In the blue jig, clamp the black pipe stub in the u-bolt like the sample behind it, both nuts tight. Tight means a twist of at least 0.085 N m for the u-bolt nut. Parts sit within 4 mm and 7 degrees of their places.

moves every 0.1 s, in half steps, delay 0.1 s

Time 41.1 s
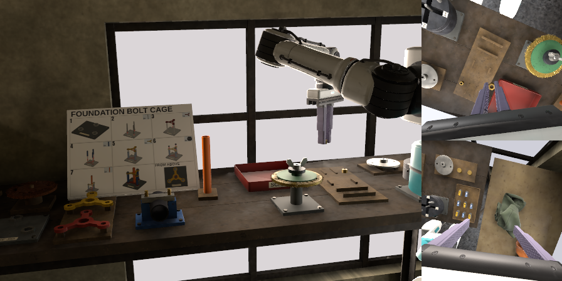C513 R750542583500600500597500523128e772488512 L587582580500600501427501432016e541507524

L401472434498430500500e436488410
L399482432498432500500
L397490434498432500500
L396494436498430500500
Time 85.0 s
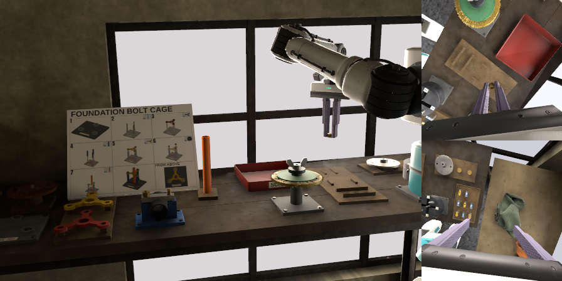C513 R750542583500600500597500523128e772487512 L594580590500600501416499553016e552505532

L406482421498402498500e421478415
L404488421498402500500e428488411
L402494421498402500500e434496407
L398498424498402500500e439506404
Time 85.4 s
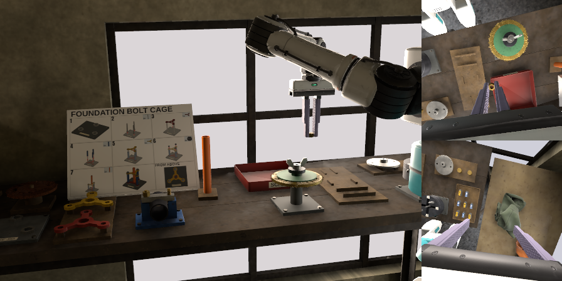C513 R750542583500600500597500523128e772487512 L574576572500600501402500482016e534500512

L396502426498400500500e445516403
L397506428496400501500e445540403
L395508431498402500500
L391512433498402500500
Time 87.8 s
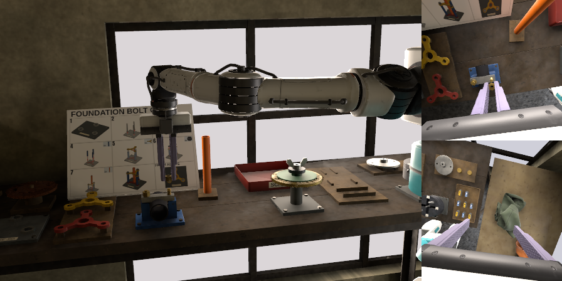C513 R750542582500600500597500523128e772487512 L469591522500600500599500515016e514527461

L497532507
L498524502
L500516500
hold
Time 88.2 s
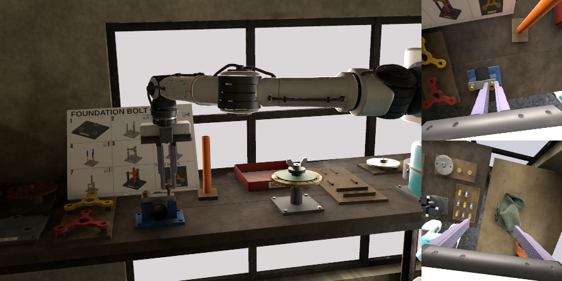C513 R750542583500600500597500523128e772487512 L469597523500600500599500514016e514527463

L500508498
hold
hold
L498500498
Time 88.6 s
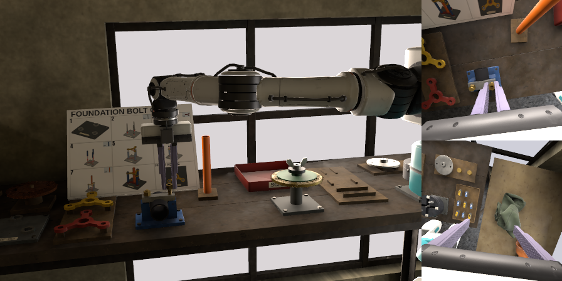C513 R750542582500600500597500523128e772487512 L470597523500600500599500514016e514527463

L496494499
L498494500
L500496502
L501500504
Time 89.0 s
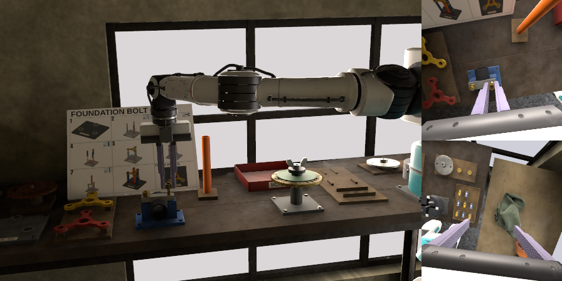C513 R750542583500600500597500523128e772487512 L469596523500600500599500514016e514527463

L500506502
L500508500
L500508500
hold
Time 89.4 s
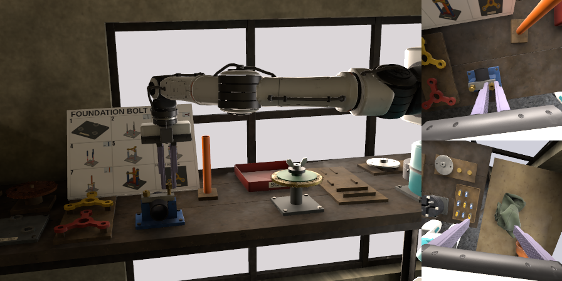C513 R750542583500600500597500523128e772487512 L469597524500600500599500514016e514526463

L498508498
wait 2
L498502498
L498496498
L499494496
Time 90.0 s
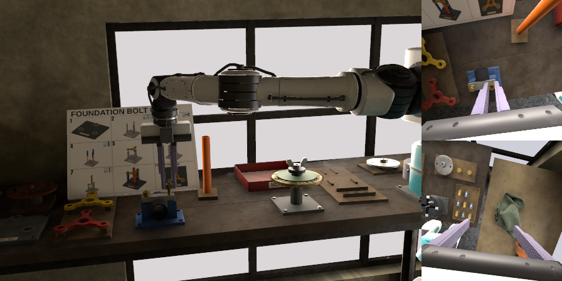C513 R750542582500600500597500523128e772487512 L469597524500600500599500514016e514526463

L501496494
L501500496
L500506498
L500508500
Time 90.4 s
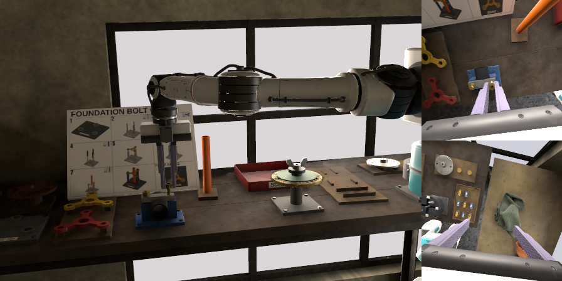C513 R750542583500600500597500523128e772487512 L469596523500600500599500514016e514527462

L500508500
L500508500
hold
hold
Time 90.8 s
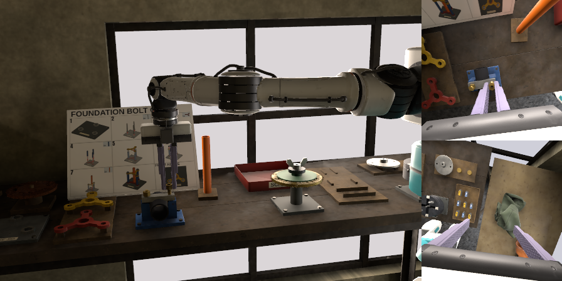C513 R750542582500600500597500523128e772487512 L469597523500600500599500514016e514527462

L498500498
L498494498
L500494500
L503496504
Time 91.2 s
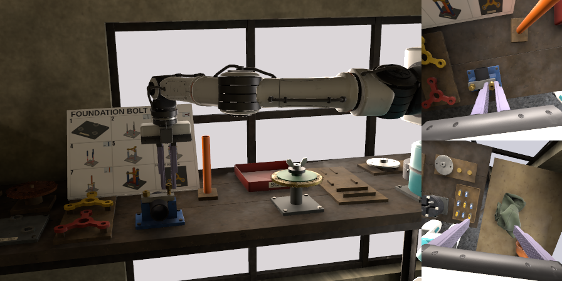C513 R750542583500600500597500523128e772487512 L469597523500600500599500514016e514527462

L503502504
L502506502
L500508500
L500508498
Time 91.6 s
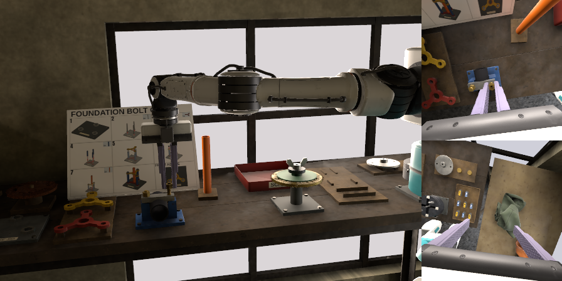C513 R750542583500600500597500523128e772487512 L470597523500600500599500514016e514527462

L500508498
hold
hold
L498502498
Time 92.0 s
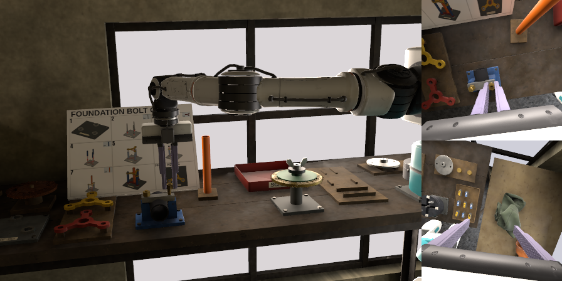C513 R750542583500600500597500523128e772487512 L470597523500600500599500514016e514527462

L497496496
L496494499
L494496499
L496502499
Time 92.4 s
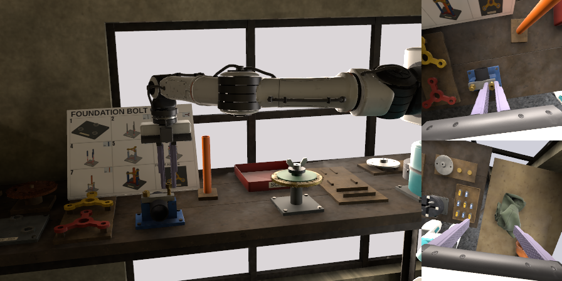C513 R750542583500600500597500523128e772487512 L469596523500600500599500514016e514527463

L498506500
L500508500
L500508500
hold
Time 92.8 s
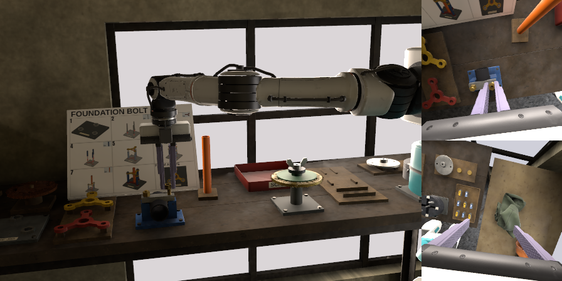C513 R750542583500600500597500523128e772487512 L469597523500600500599500514016e514527463

hold
hold
L500500498
L500496498
L501494504
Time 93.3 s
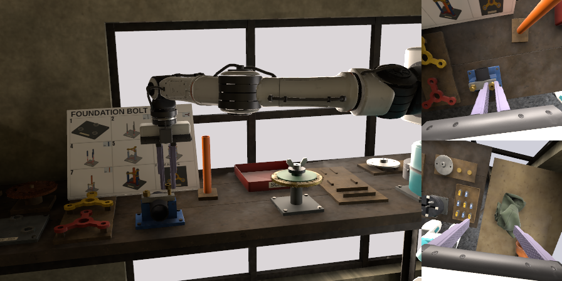C513 R750542583500600500597500523128e772487512 L469597523500600500599500514016e514527463

L503496506
L503500504
L500506502
L500508500
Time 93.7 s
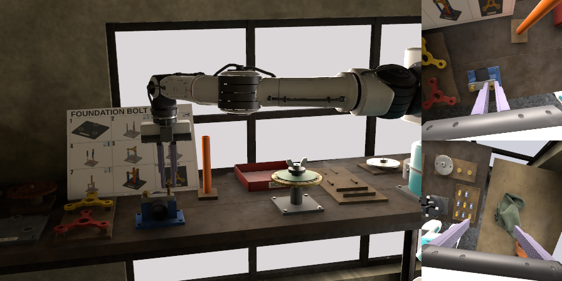C513 R750542583500600500597500523128e772487512 L469596524500600500599500514016e514527463

L500508500
L500508500
hold
hold
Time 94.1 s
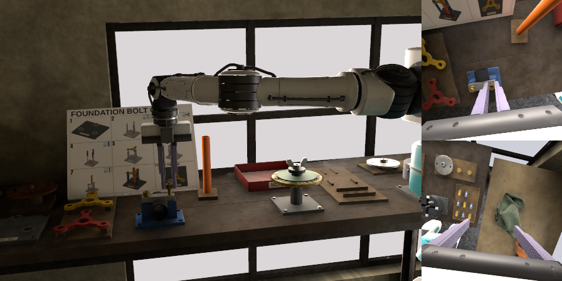C513 R750542583500600500597500523128e772487512 L469597524500600500599500514016e514527463

hold
L497500496
L499494496
L501494494
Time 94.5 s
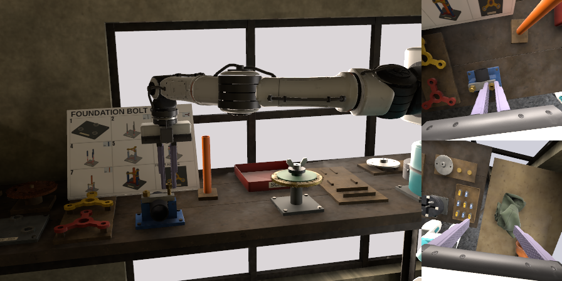C513 R750542583500600500597500523128e772487512 L469597524500600500599500514016e514527463

L503496492
L501502494
L500506498
L500510500
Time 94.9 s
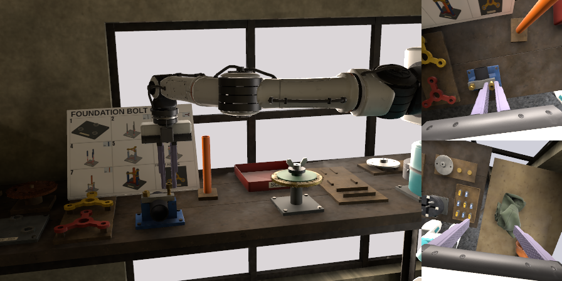C513 R750542583500600500597500523128e772487512 L469596522500600500599500514016e514527462

L500508500
L500508498
hold
hold
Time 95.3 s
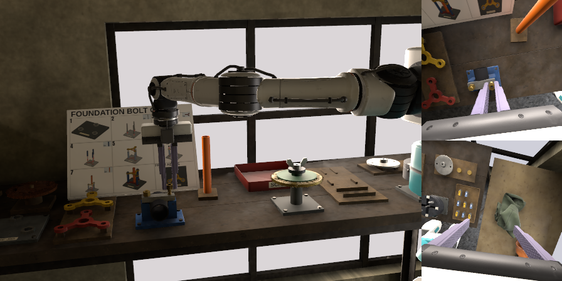C513 R750542583500600500597500523128e772487512 L470597523500600500599500514016e514527462

L497500496
L497494496
L496494499
L496496501
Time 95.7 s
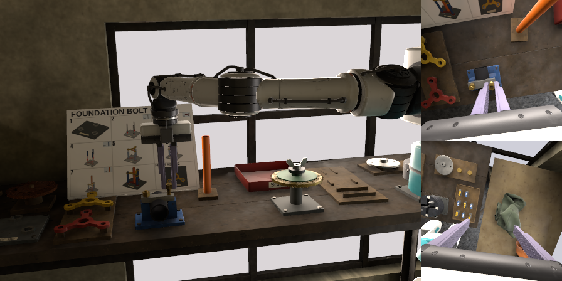C513 R750542583500600500597500523128e772487512 L469596522500600500599500514016e514527462

L498502500
L498506500
L498508500
L500508500
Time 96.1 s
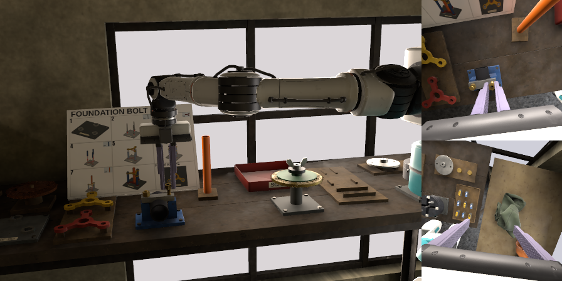C513 R750542583500600500597500523128e772487512 L469597522500600500599500514016e514527462

L500508498
hold
hold
L497500496
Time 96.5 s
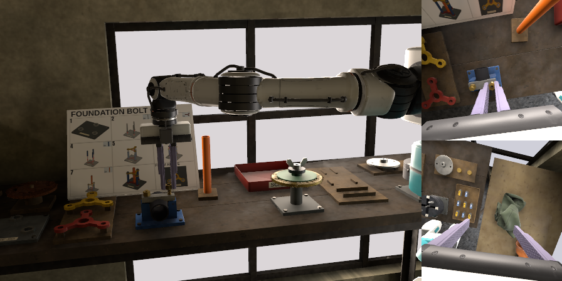C513 R750542583500600500597500523128e772487512 L469597523500600500599500514016e514527462

L498494498
L499494504
L499496508
L499502506
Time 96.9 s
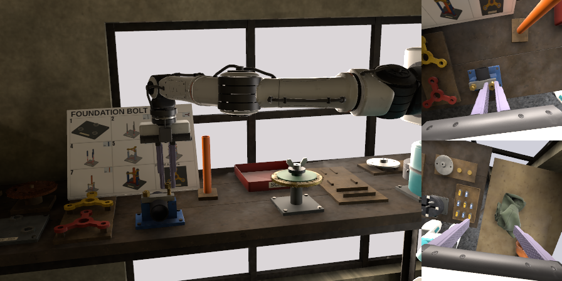C513 R750542583500600500597500523128e772487512 L469596523500600500599500515016e514527463

L500506502
L500508500
L500508500
L500508500
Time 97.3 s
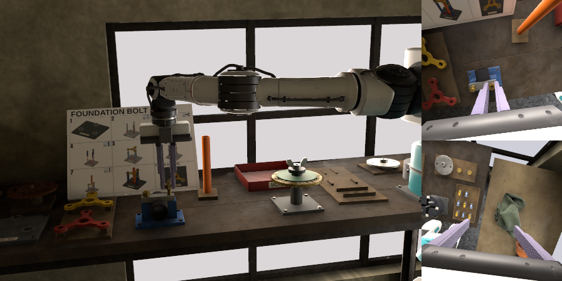C513 R750542583500600500597500523128e772487512 L469597524500600500599500514016e514527464

hold
hold
L499490492
L500474488
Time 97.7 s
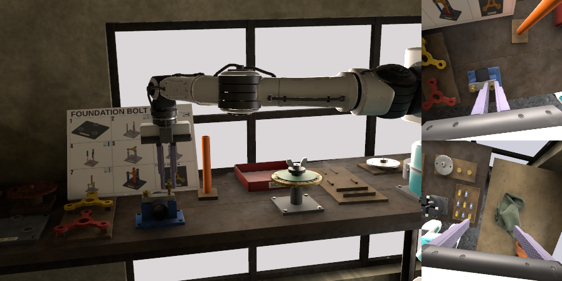C513 R750542583500600500597500523128e772487512 L469597524500600500599500514016e514527464

L504462487
L506462485
L503478490
hold
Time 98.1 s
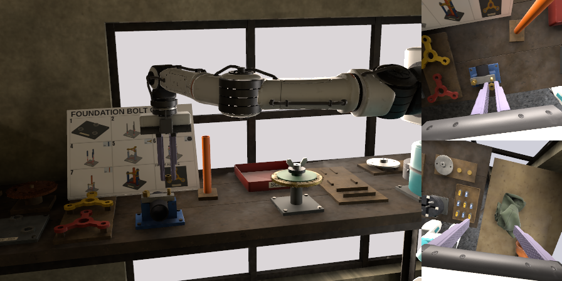C513 R750542583500600500597500523128e772487512 L469590521500600500599500514016e514527460

L500500500
hold
L500500502
L499510508
L498522512
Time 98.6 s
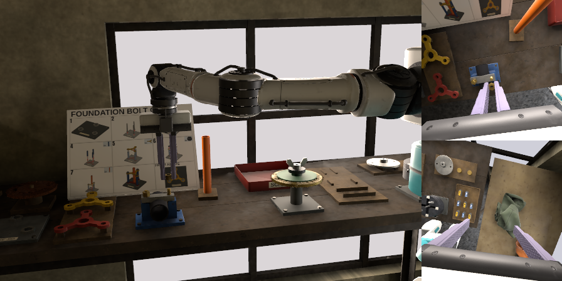C513 R750542583500600500597500523128e772487512 L470589521500600500599500514016e514527460

L498526512
L499526508
L500520502
L500514500
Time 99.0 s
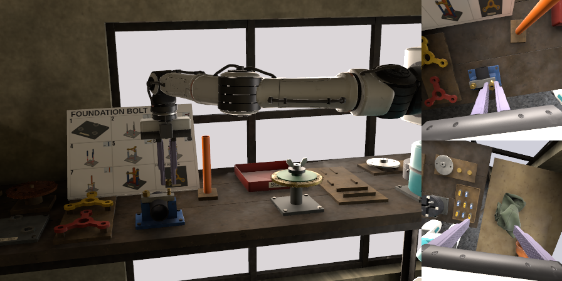C513 R750542583500600500597500523128e772487512 L469594523500600500599500514016e514527463

L500510500
L500508500
L500506500
hold
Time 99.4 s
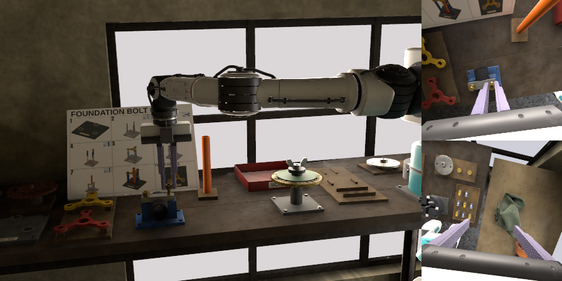C513 R750542583500600500597500523128e772487512 L469597523500600500599500514016e514527462

hold
hold
L500502500
L500504500
L500504500
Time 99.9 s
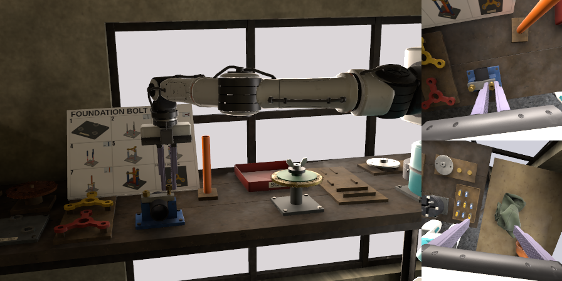C513 R750542583500600500597500523128e772487512 L469598523500600500599500514016e514527462

L500504500
hold
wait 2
L500502500
L500504500500508500500
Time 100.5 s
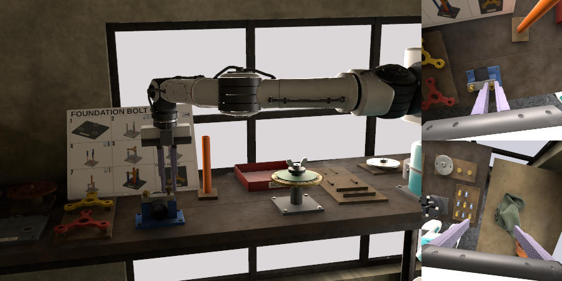C513 R750542583500600500597500523128e772487512 L469598523500600500599500514016e514528462

L500504500500548500500
L500502500500592500500
L500502500500612500500
L500502500500616500500
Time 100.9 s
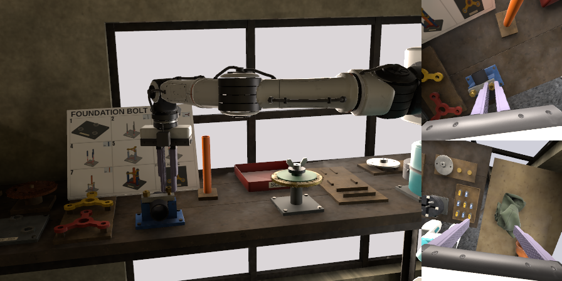C513 R750542583500600500597500523128e772487512 L469599523500600500598500479016e514528463

L500502500500616500500
L500502500500616500500
L498502500500616500500e500494502
L498502500500616500500
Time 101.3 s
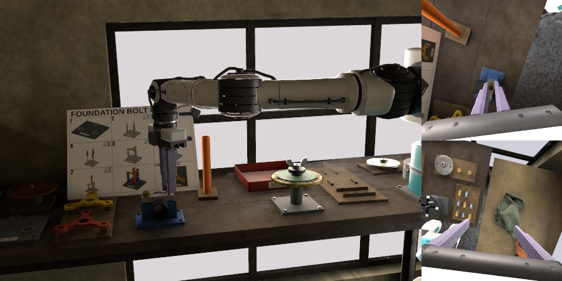C513 R750542583500600500597500523128e772487512 L470599523500600500546500411016e514528462

L498502500500616500500
L498502500500616500500
L498500500500616500500
L498500500500616500500
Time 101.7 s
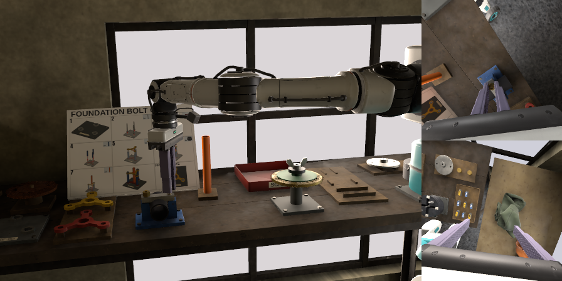C513 R750542583500600500597500523128e772487512 L469599523500600500460500408016e514527463

L500500500500616500500
L500500500502616500500
L500500500502614500500
L500500502500614502500
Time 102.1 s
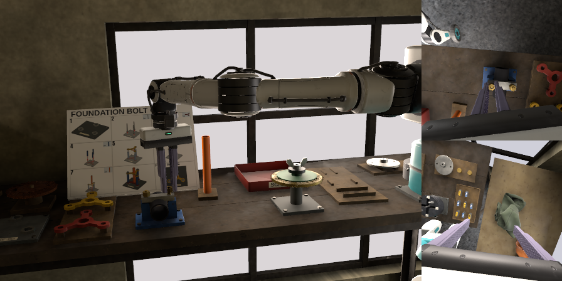C513 R750542583500600500597500523128e772487512 L469599523500600500404500472016e514528462

L500500502500616502500
L498500502500616500500
L498500500502616500500
Re498500500 L500500502502616500500e500494500
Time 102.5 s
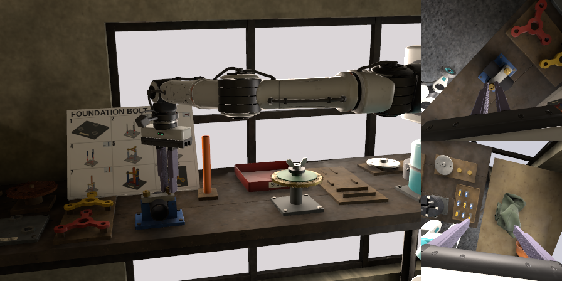C513 R750542583500600500597500523128e772487512 L469599523500600499417500556016e514528463

L500500502500616500500
L500500502500620500500
L500500500502618500500
L500500500502608500510
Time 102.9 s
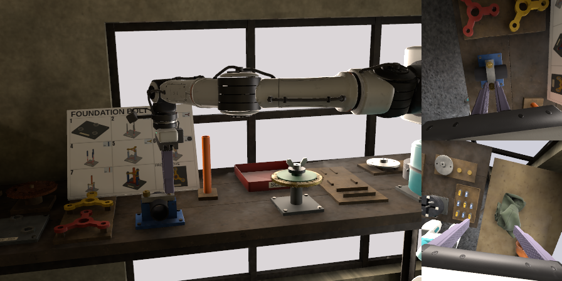C513 R750542583500600500597500523128e772487512 L469599523500600499490501600016e514527463

L500500500500568500509
hold
hold
hold
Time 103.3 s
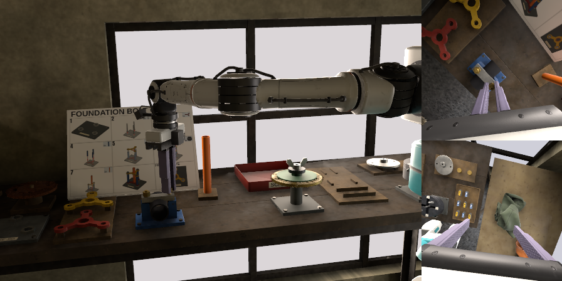C513 R750542583500600500597500523128e772487512 L469599523500600500541500591016e514528463

hold
L500500500500492500500
L500500500500452500500
L500500500500408500500
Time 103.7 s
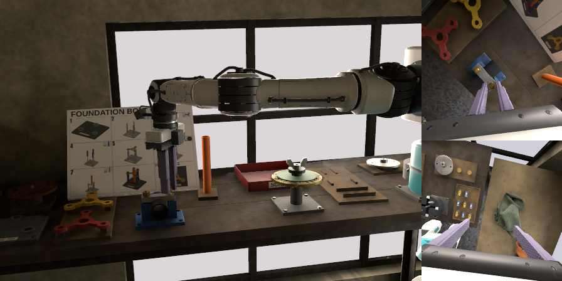C513 R750542583500600500597500523128e772487512 L469599523500600500540500592025e514528463

L500500500500390500500
L500500500500386500500
L500500500500384500500
L500500500500384500500
